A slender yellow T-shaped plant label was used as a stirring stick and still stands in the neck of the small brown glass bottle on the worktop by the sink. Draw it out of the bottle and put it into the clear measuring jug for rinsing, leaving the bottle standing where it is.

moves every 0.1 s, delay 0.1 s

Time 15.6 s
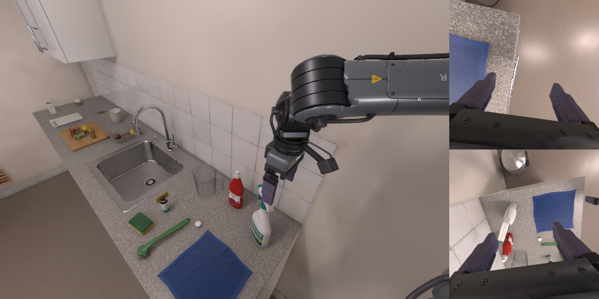C537 R533591328500600500433500426094e601514295 L459682267500600500433500426094e474656183

hold
B500505500
B500517500
B500528500
B500530500
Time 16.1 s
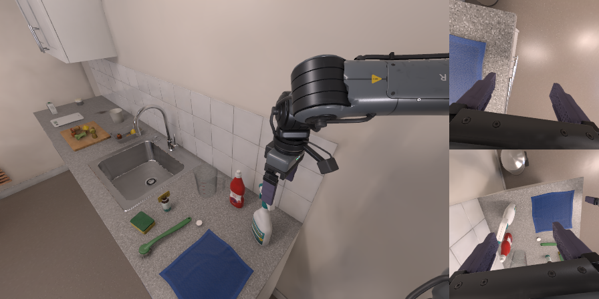C537 R531594329500600500433500426094e599516296 L458685268500600500433500426094e473659183

B500519500
hold
hold
hold
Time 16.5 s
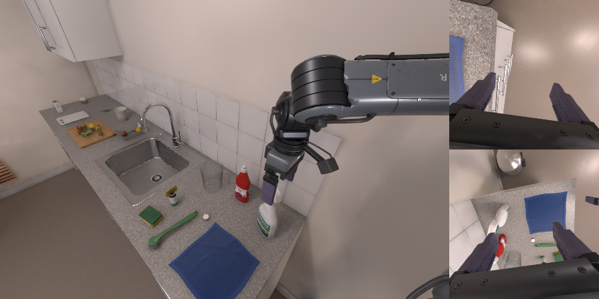C536 R533592333500600500431500427094e600515299 L458683273500600500432500427094e472657188

hold
hold
hold
R494498504504500502500 L496498506501503502500
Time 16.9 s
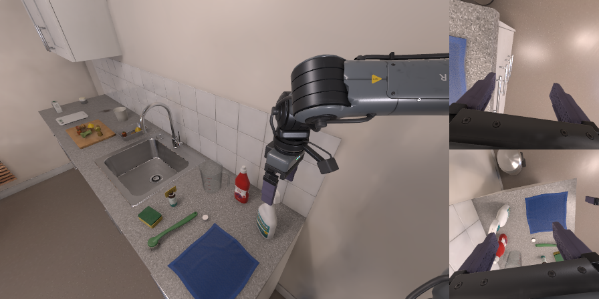C536 R532592333500600500431500427094e600515299 L458683273500600500432500427094e472657188

R487495508508501505495 L490496512503507504500
R479490514513501509500 L484493520505512506500
R473485520518501513491 L480491527506516508496
R472480526522502515500 L478489533506519510500
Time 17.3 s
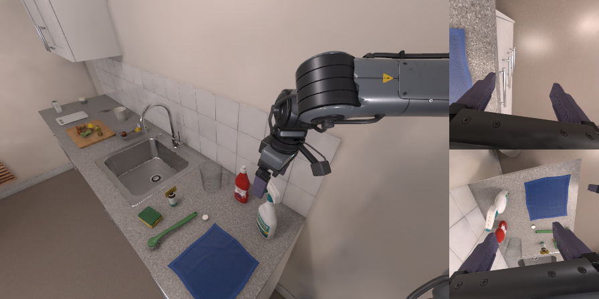C536 R526589338490598516430505428094e602516299 L453681280493600506422498437094e469656191

R473475529523502517487 L477487535506521512494
R477472532523502518500 L478487535506522513500
R482471534523503518495 L479487534506523513500
R488471537522504519500 L481487534506523514500
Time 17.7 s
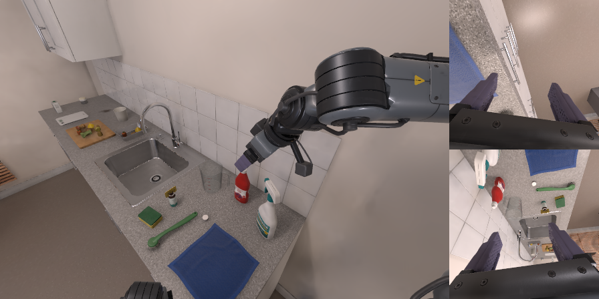C536 R514576353466578552425511435076e609522299 L442675297478595521406485469088e459651200

R493472539521505520495 L482487533505523515495
R499475540520505520500 L484487532504524515500
R505479541518506520496e523549515 L486487531504524515500
R509485542515507521500e521556515 L488488530503524516500
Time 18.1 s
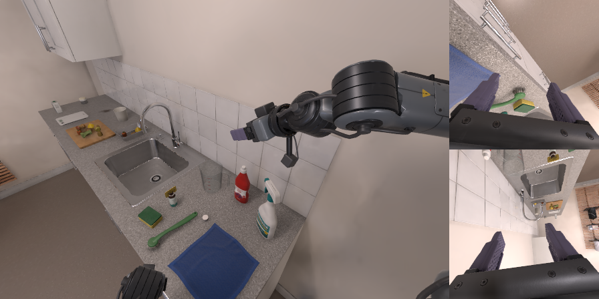C536 R513565371452547574418506444067e619539304 L435669312468587538407464502083e448645204

R510492542513508521495e518544506 L490489529502523517496
R511501542511509520500e514527498 L491490527502523517500
R513509541508509520495 L493490525501523517500
R512517540505510520500 L494491523501522518500
